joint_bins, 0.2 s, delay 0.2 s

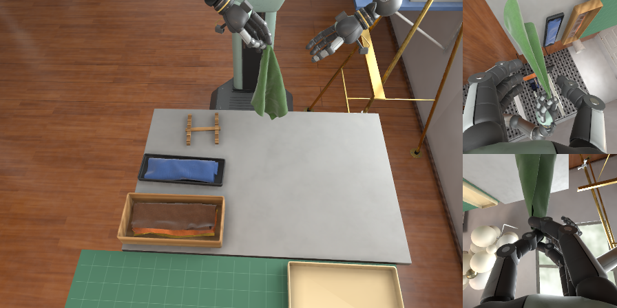R joints 127 28 -100 85 -44 36 10, 615 47 1184, 21 71 -67, -96 27 -2, 0, tips 0 -3 144, 23 -8 143, 0 10 150, -23 -5 143. L joints 121 59 -96 90 -59 45 -49, 604 211 1141, 24 -75 -61, 91 -5 42, 54, tips 0 36 145, 23 -35 147, 0 -35 146, -23 -35 147. Torso joints 606. Base. Camera 1451 35 1870, -54 -7 -84, -7 100 -4

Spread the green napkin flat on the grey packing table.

127 128 131 126 120 127 147 0 128 128 128 128 128 128 128 128 128 128 128 128 118 131 131 127 137 132 133 104 128 128 128 128 128 128 128 128 128 128 128 128 128 128 128 128
